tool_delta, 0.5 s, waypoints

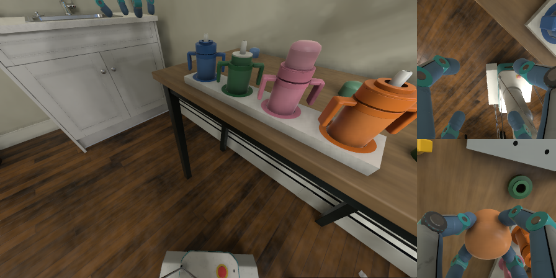R 436 -3 215, 0 100 0, -97 0 -23, 39, tips 0 -24 122, 26 0 122, 0 29 122, -27 0 122. L -173 15 421, 0 100 0, 78 0 63, 77, tips 0 46 122, 45 0 123, 0 -45 123, -45 0 123. Base. Camera 1001, 0 71 71, 100 0 0

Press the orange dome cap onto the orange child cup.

R492621520500499500485t500525486i466502480m499463479r535502479 L500499499500500500501t500500500i500500500m500499500r499500500 B499500500
